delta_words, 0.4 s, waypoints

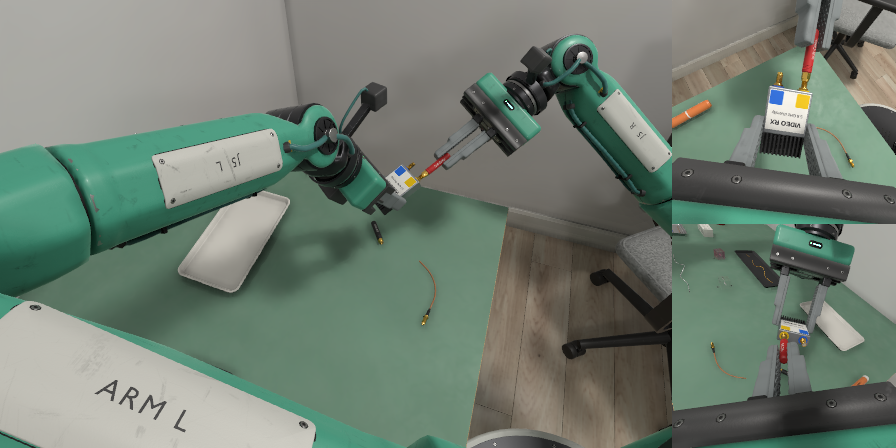R 144 449 466, -80 40 -45, -60 -39 70, 9. L 55 481 431, 54 78 32, 49 2 -87, 43. Camera 1392, -3 79 61, 100 4 0

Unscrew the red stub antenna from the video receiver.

R right 0 tipaway 41 ccw 21 tipleft 23 close 9 L right 0 tipaway 0 close 10
